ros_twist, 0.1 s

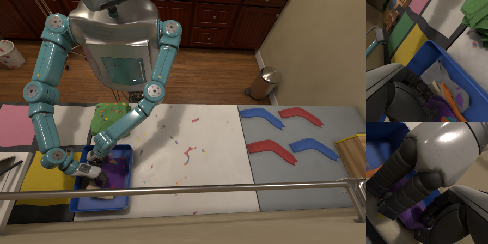R 675 -101 57, 40 10 -91, 7 99 14, 15, tips 16 32 124, 21 63 125, 4 62 126. L 579 -100 50, 19 17 -97, -11 98 15, 15, tips 15 -32 124, 21 -63 125, 3 -62 125. Base. Camera 785 217 905, -44 10 -89, 5 99 9

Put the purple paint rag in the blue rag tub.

right_twist: {linear: {x: -0.002, y: -0.025, z: 0.004}, angular: {x: -0.04, y: 0.00, z: 0.00}}
right_gripper: {position: 0.029}
right_thumb: {thumb_x: 0.000, thumb_y: 0.000, thumb_z: 0.000}
right_index: {index_x: 0.000, index_y: 0.000, index_z: 0.000}
right_middle: {middle_x: 0.000, middle_y: 0.000, middle_z: 0.000}
left_twist: {linear: {x: 0.002, y: -0.029, z: 0.000}, angular: {x: -0.08, y: 0.03, z: 0.00}}
left_gripper: {position: 0.028}
left_thumb: {thumb_x: 0.000, thumb_y: 0.000, thumb_z: 0.000}
left_index: {index_x: 0.000, index_y: 0.000, index_z: 0.000}
left_middle: {middle_x: 0.000, middle_y: 0.000, middle_z: 0.000}
cmd_vel: {linear: {x: 0.000, y: 0.000}, angular: {z: 0.00}}
